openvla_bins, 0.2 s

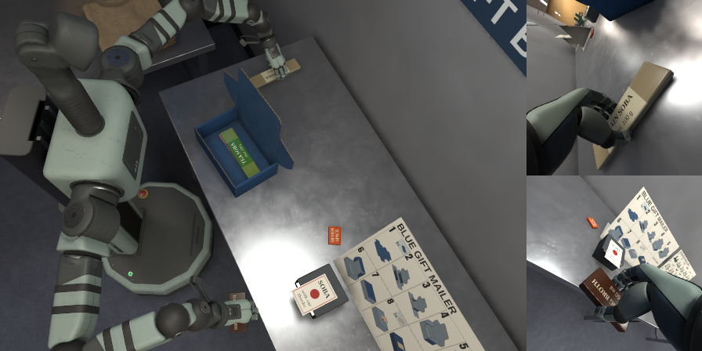R -65 353 1080, -5 39 92, 99 -11 10, 40, tips 13 12 105, 17 65 105, 4 64 106, -10 64 102. L 46 -391 1557, 11 31 94, -47 -82 33, 43, tips 13 -12 104, 17 -68 105, 4 -68 105, -11 -66 102. Base. Camera 2097, 4 -39 -92

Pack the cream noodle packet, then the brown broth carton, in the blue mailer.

128 128 128 128 128 128 78 128 128 128 128 128 128 128 128 128 128 128 128 125 120 99 128 124 119 88 128 128 128 128 128 128 128 128 128 128 128 128 128 128 128
